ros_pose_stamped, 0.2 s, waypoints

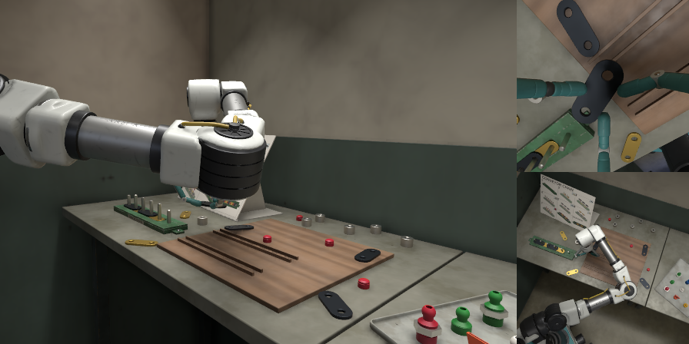R 362 -533 62, 8 -5 -100, -85 53 -10, 37, tips 0 -26 166, 20 13 166, -20 13 166. Base. Camera -528 -595 285, 99 -7 -13, -6 -100 2
pose: {position: {x: 0.3617, y: -0.5332, z: 0.0621}, orientation: {x: -0.485, y: 0.873, z: -0.042, w: 0.023}}
gripper: {position: 0.0371}
thumb: {thumb_x: 0.0000, thumb_y: -0.0265, thumb_z: 0.1664}
index: {index_x: 0.0201, index_y: 0.0133, index_z: 0.1664}
middle: {middle_x: -0.0204, middle_y: 0.0134, middle_z: 0.1660}
base: {forward: 0.0000, left: 0.0000, turn_left: 0.000}

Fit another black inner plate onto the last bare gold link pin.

pose: {position: {x: 0.4038, y: -0.4700, z: 0.0645}, orientation: {x: -0.423, y: 0.905, z: -0.042, w: 0.025}}
gripper: {position: 0.0225}
thumb: {thumb_x: 0.0000, thumb_y: -0.0224, thumb_z: 0.1648}
index: {index_x: 0.0181, index_y: 0.0104, index_z: 0.1654}
middle: {middle_x: -0.0190, middle_y: 0.0112, middle_z: 0.1653}
base: {forward: 0.0001, left: -0.0001, turn_left: 0.000}
